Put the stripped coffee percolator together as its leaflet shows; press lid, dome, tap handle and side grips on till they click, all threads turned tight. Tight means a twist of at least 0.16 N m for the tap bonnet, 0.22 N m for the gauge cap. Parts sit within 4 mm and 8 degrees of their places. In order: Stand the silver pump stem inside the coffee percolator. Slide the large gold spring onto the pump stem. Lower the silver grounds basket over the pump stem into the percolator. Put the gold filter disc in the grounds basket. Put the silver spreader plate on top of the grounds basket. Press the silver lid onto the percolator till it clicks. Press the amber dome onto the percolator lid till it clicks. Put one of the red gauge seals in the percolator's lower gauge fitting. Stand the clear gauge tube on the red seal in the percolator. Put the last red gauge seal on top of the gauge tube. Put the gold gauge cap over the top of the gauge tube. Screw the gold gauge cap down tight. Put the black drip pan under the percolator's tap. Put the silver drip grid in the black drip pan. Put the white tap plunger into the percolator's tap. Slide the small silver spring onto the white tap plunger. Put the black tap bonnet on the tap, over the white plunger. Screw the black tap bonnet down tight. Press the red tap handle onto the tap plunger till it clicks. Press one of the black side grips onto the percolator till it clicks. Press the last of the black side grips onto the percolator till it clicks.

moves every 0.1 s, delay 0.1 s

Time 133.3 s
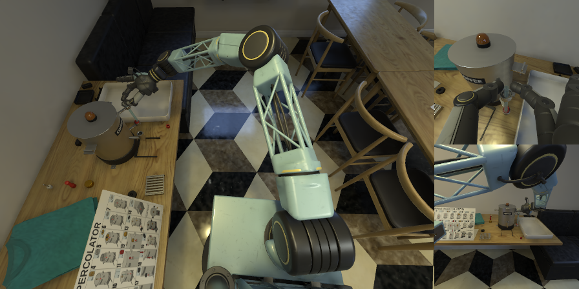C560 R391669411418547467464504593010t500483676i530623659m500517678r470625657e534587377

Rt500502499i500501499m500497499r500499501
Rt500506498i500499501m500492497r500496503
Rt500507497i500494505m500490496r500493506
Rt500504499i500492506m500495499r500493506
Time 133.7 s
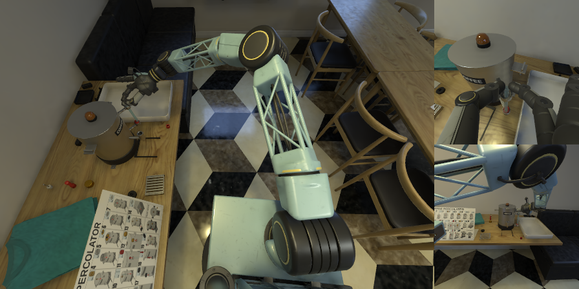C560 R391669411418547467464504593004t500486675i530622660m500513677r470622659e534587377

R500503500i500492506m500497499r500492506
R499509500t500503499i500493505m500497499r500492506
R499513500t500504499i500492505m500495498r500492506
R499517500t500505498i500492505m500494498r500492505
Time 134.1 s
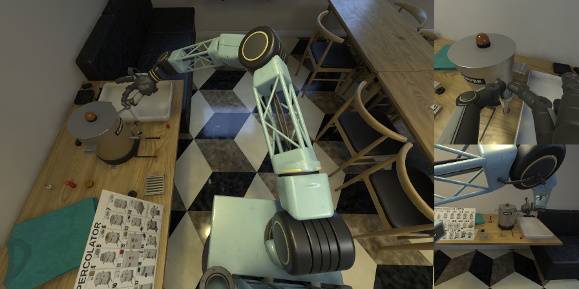C560 R390670411418547467464504593001t500487675i530613667m500511677r470613666e534587377

R500517500t500506498i500492505m500492497r500492505
Rt500507497i500492505m500489496
Rt500508497i500492504m500488495r500494503
Rr500494503
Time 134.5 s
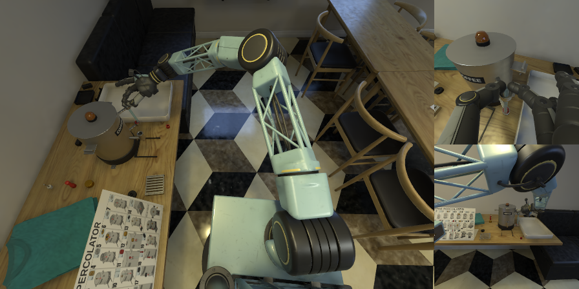C560 R390671411418546467464503593001t500487675i530604672m500512677r470605671e534589378

Ri500496502
R500511499501500498500i500496502r500495502
R500505499502500498500
R501500500503500498500r500496502
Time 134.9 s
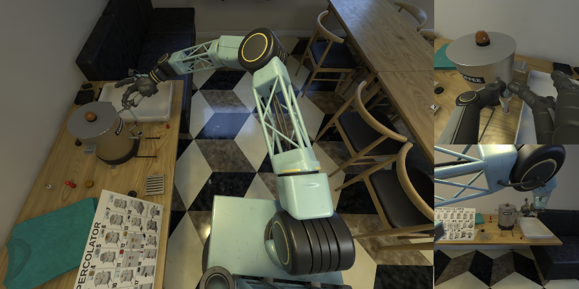C560 R390671411418547467464503593001t500487675i530597676m500512676r470598675e534589378

R501495500504500498500
R501494500503500498500t500504499m500494498r500499500
R500496499t500499500i500501500m500502500r500501499
Rt500493501i500514493m500508502r500514492
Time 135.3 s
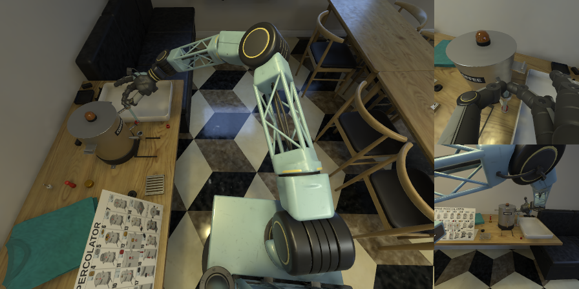C560 R391669411419550469464500593000t500489674i530595676m500509676r470595676e534584376

Rt500489501i500517490m500511502r500517491
Rt500489501i500516490m500510502r500516490
Ri500513491m500507501r500514490
Ri500513490r500512491
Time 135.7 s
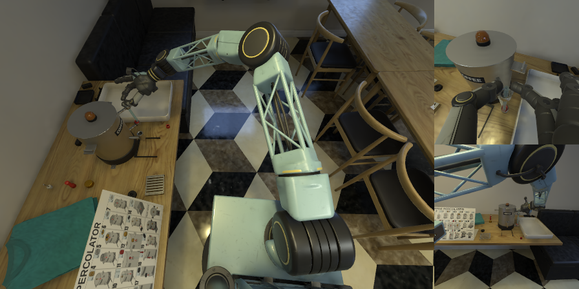C560 R391669411419550469464500593017t500479676i530612667m500519678r470612666e534584376

Ri500510492m500501500
R501503500r500506495
R501510500i500504496
R500512500i500502498
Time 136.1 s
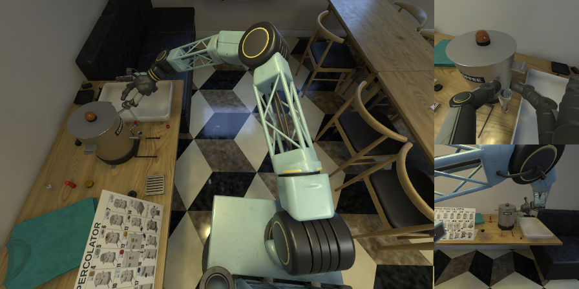C560 R391670411419550469464500593022t500477676i530623658m500522678r470623658e534584376

R500508500
Ri500503497
hold
hold
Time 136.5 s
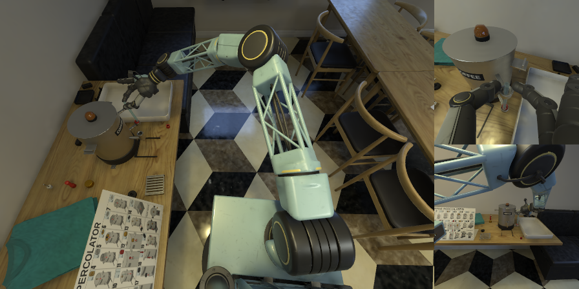C560 R391673411419550469464500593022t500476676i530622659m500522678r470624657e534586376

R499500499t500503500i500502498m500497500
R498500499t500502499m500497499r500500501
Rt500507498i500499500m500490497r500497503
Rt500502500i500503497m500498500r500501500
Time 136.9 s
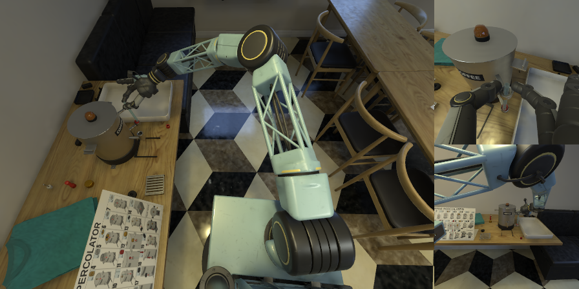C560 R390673411419550469464500593017t500478675i530621660m500519677r470625657e533586376

Rt500503501m500498501
Rt500502501m500499502
Rt500504501m500497501
Rt500505500m500496500
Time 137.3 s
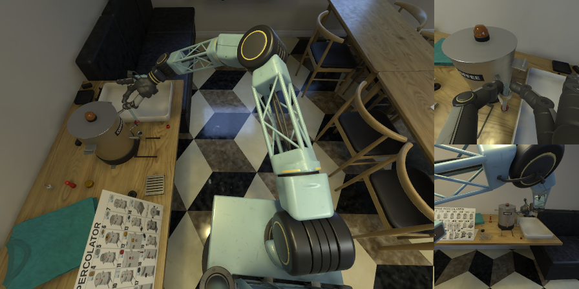C560 R390673411419550469464500593011t500481676i530620661m500516678r470625657e533586376

Rt500501499m500498499
Rt500505498i500502498m500490496r500496503
Rt500510495i500498501m500482492r500493506
Rt500514494i500495504m500478490r500493506
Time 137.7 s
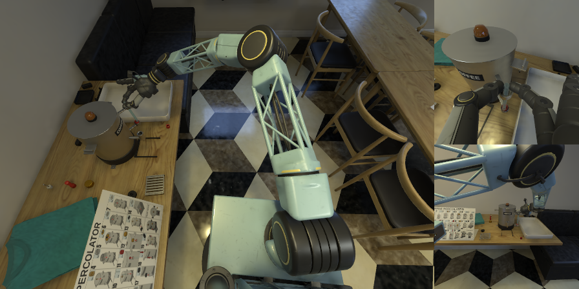C560 R390673411419550469464500593007t500483676i530620661m500514678r470623659e533586376

R501499499i500494505m500480491r500492506
R501497499i500495503m500480491r500492506
R501497500500500502500i500496502r500492506
R502498500500500504500i500497502r500492505
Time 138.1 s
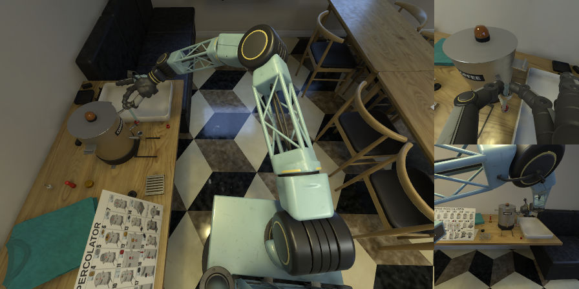C560 R390672410419550469464500593005t500484675i530610669m500513678r470613666e534586376

R503501500500500505500i500493504r500492505
R503500501500500505500i500492505r500492505
Ri500495503r500492505
R500499500i500496502r500493504
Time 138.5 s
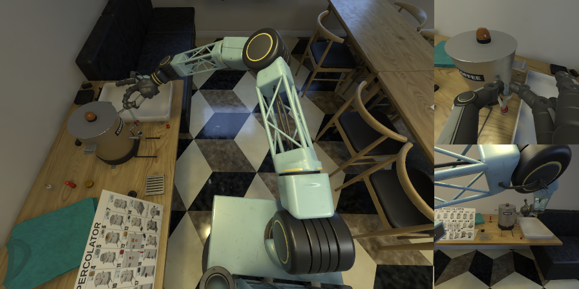C560 R391672411416545469464498593005t500484675i530603673m500513678r470604672e537589378

hold
hold
R501500500500500501500i500497501r500498500
R501501499
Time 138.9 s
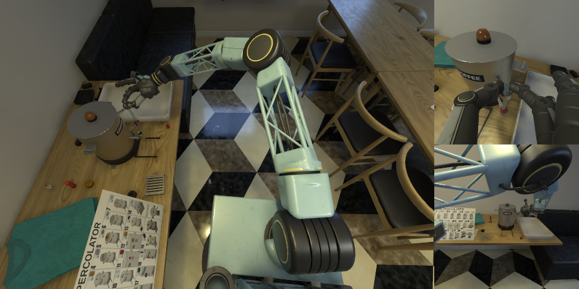C560 R391672411416545469464498593005t500484675i530600674m500513678r470598675e538590378

R501502499i500497501r500498501
R500502500i500496501r500498501
R500503500
R500503500t500510496i500499501m500484493
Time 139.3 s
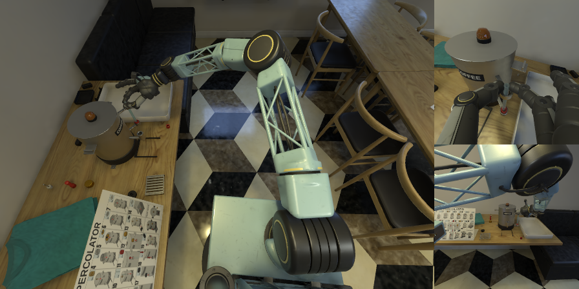C560 R391673411416544469464497593005t500484675i530595676m500513678r470596676e538591378

Rt500503499i500502500m500495498r500501500
Rt500499500i500502499m500501500
hold
Rt500499500
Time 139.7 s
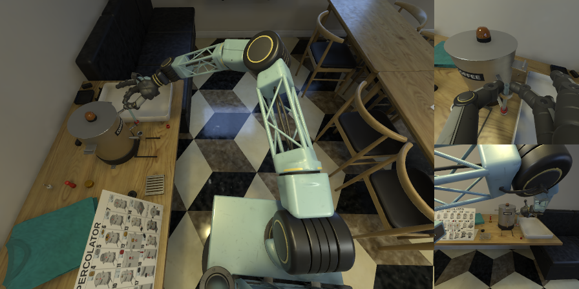C560 R391673411416544469464497593008t500483675i530596676m500515678r470597676e538592379

Rt500499500i500501500m500500499
Rt500497500m500502500
Rt500494500i500509495m500506500r500509495
Rt500493500i500517490m500506500r500516491
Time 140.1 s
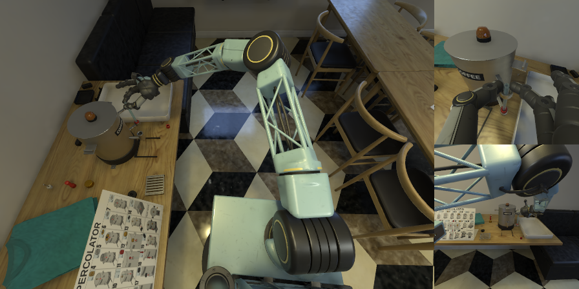C560 R391673411416544469464497593012t500481676i530598675m500516678r470597676e538592379

Rt500494500i500516490m500504500r500516490
Rt500498500i500515490r500515490
Rt500501500i500512491r500512491
Ri500510493r500510492
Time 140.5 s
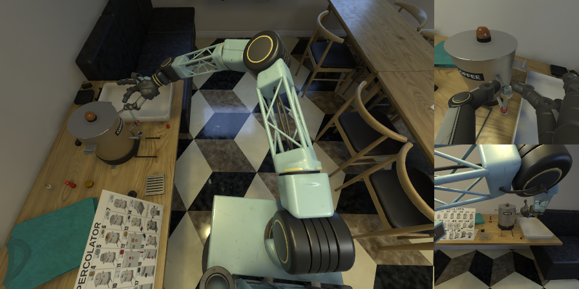C560 R391673411416544469464497593022t500475676i530616664m500521678r470616664e538592379

Ri500506495r500506495
hold
Ri500501499r500503497
Ri500504496
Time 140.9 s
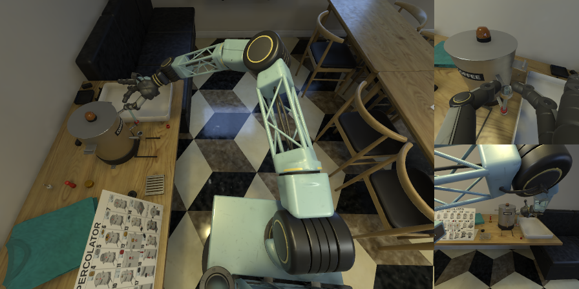C560 R391673411416544469464497593021t500477676i530621660m500521678r470623658e538592379

R501499500t500498500m500502500
R505490502501500500500t500495500m500505500
R511481504501500499500t500493500m500507500
R520489504502506493500i500503497
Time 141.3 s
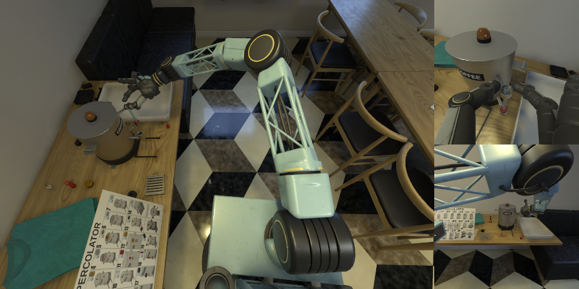C560 R392671411416544469464497593026t500474676i530622659m500524678r470625657e539591378

R527509503504513485500
R529526502505518479500
R527533501505519476500i500503497
R522533501504519476500e459449468
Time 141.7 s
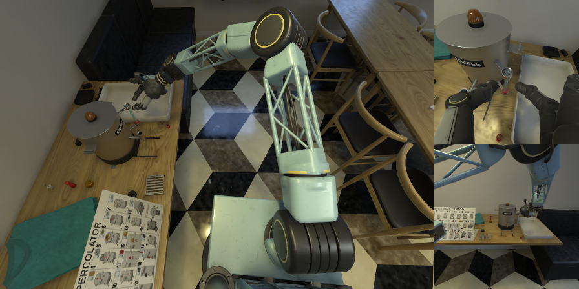C560 R403676413423562487482498598035t500470676i530621660m500528678r470625657e541574373

R519528501503518478500e453458467
R517525501501516479500i500503497e448467467
R516524501500515480500e444476467
R513522502499515480500e442483467
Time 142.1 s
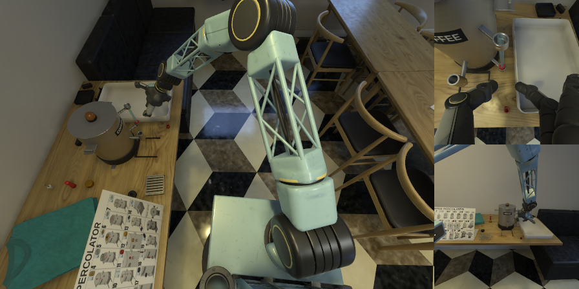C560 R411689414443582504505498600035t500470676i530620661m500528678r470625657e525558361

R514523502498516480500i500503497e441491468
R516525502497517479500e441500471
R518530502496517478500i500503497e444511477
R520535503494518478500i500503497e447522483
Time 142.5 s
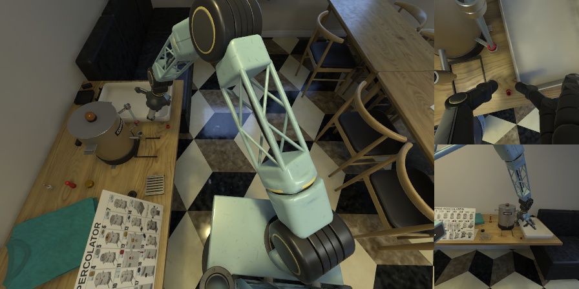C560 R418699415467594510527499596035t500470676i530618662m500528678r470625657e504554350

R522538504493518478500i500506494e450531489
R518537503494514483500e461533495
R511532501496508489500
R506521500498504494500
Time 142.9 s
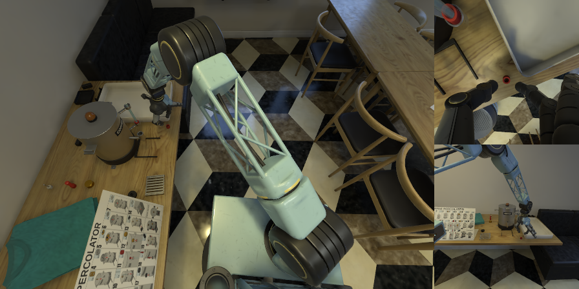C560 R427713416493600506546498589035t500470676i530618663m500528678r470625657e487565346

R502509500
hold
hold
R501509499
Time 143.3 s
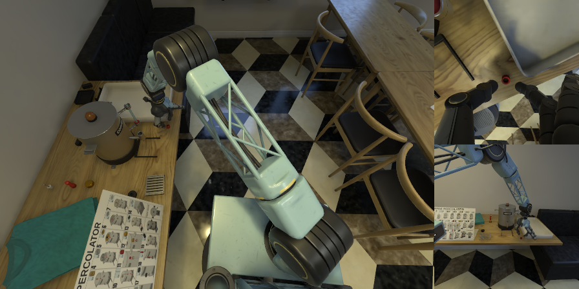C560 R427717416497600504548498588035t500470676i530619662m500528678r470625657e483570347

R501518498t500501500m500499500
R501523498t500504500m500495500
R500519500
R501511500t500504500m500496500
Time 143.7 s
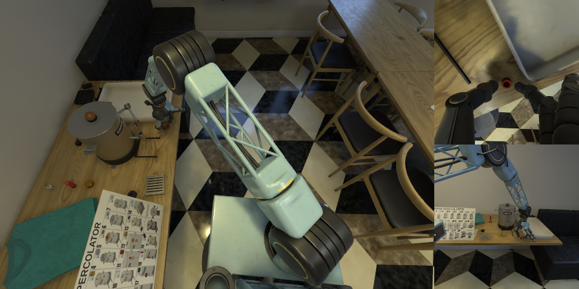C560 R428724415497600504548498588031t500472676i530619662m500526678r470625657e482573348

Rm500497499r500499501
R501502500t500506498i500503497m500490497r500495505
Rt500508498i500499501m500487496r500493506
Rt500512496i500496503m500483494r500493506
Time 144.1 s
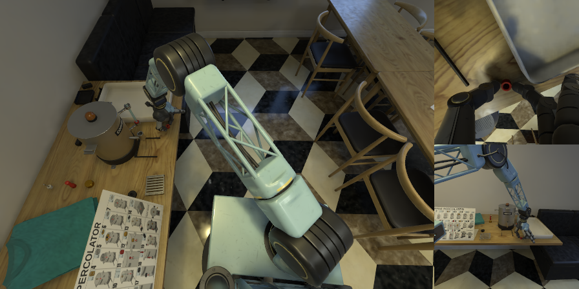C560 R427725415497600504548498588020t500475675i530618663m500519676r470623659e481575349

Rt500513496i500495504m500484494r500492506
Ri500494504r500492506
Rt500512496i500493505m500484494r500492506
Rr500492505
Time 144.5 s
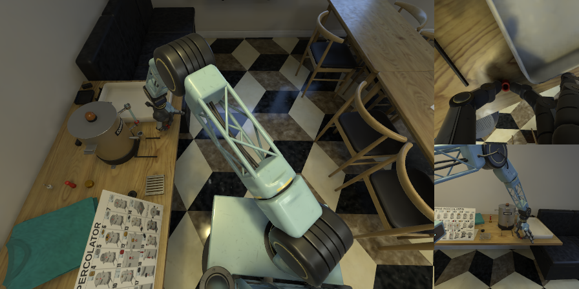C560 R428726415497600504548498588013t500479674i530613667m500515676r470614665e481575349

Rt500511497i500495503r500492505
Ri500497502r500493504
Rt500511497i500498501m500484494r500493504
R500498500t500511496i500497501
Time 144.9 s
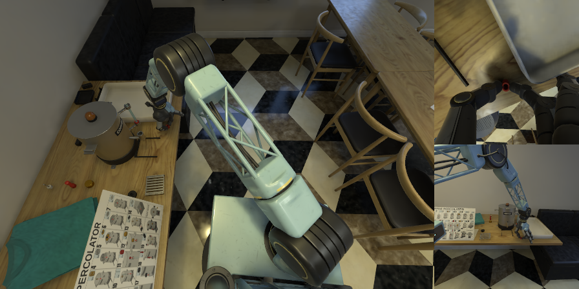C560 R428726415497600504548498588011t500480674i530606671m500515676r470605672e481575349

R500486500501499500500
R499470500501496500500t500512496i500497502m500483493r500497501
R495454500500488500500i500494503
R491447500499478500500i500495503r500497501
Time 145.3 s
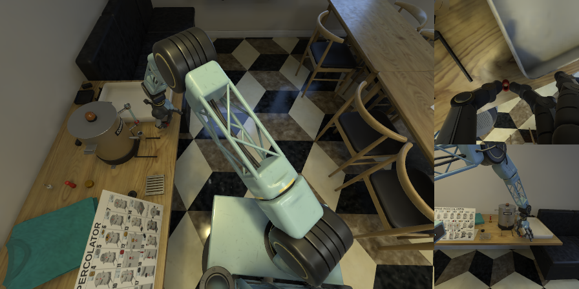C560 R428720415497600505546497589011t500480674i530603673m500515676r470600674e483571347

R487448500499471500500i500498501r500496501
R484451499500468500500i500498501
R480456499500466500500
R476459499499465500500
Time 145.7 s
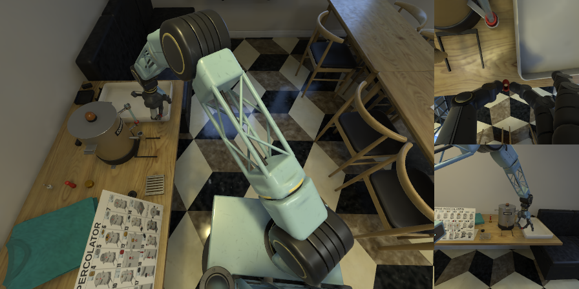C560 R422697415495600504506497600010t500481675i530599675m500515676r470594676e489561345

R472464499499464500500
R469466498499464500500
R465467497499465500500
R464467498499467500500
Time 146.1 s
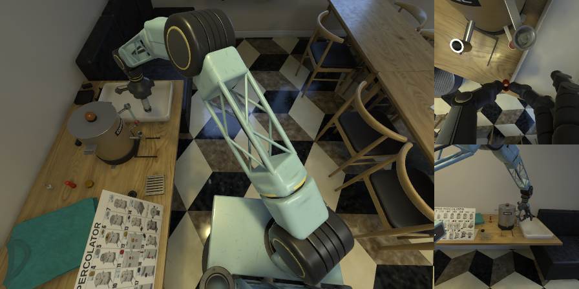C560 R410682414495600500456497590010t500481675i530598676m500515676r470594676e491560346

R463466498500468501500
R464467498500471501500
R470477497500478500500
R479492498500486500500
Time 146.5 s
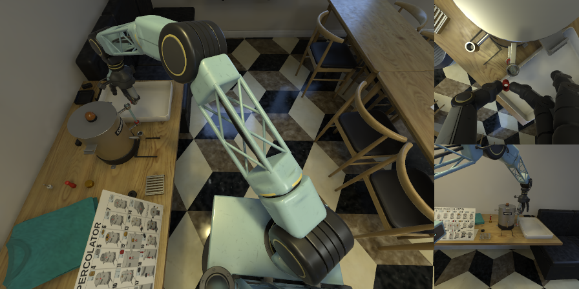C560 R397670414494600498425497566010t500481675i530598676m500515676r470594676e487565347

R489500500500493500500
hold
R500499500
hold
